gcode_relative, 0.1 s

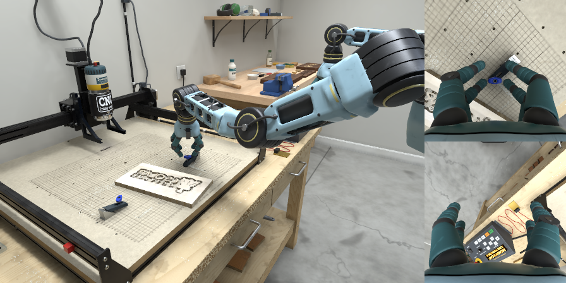R 569 13 209, 0 0 -100, 0 100 0, 112, tips 19 -66 131, 19 66 131, -19 66 131, -19 -66 131. L 597 511 53, 31 0 -95, -3 -100 -1, 32, tips 19 24 131, 19 -24 131, -19 -23 131, -19 23 131. Camera -309 599 481, 90 -18 -40, -20 -98 0

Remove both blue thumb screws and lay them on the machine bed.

T2 G91 G1 X-1.7 Y-3.3 Z-0.2 A1.5 B-0.8 C-12.1 S30.2
